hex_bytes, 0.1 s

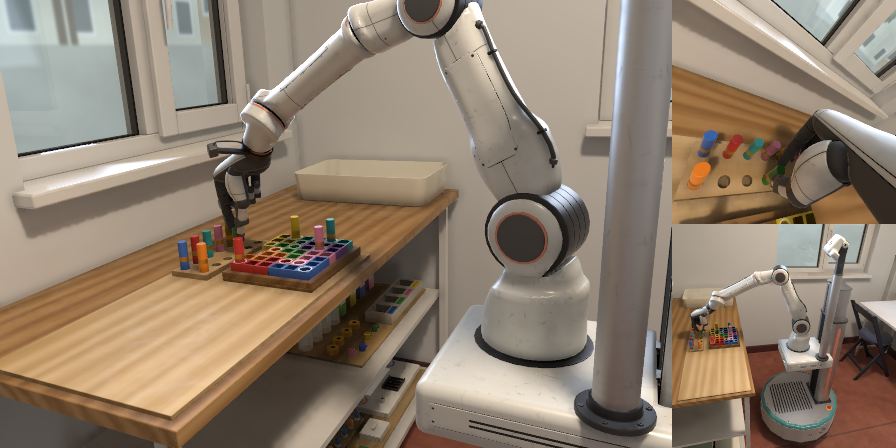R -241 342 1249, -4 100 6, -57 -7 82, 3, tips 22 48 176, 22 84 178, 9 61 100, -14 57 90, -30 56 80. Base. Camera 426, -1 27 96, 100 5 0

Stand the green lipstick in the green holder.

800800800800800800FFF8008008008008008008008008008018007F2800800800800800800
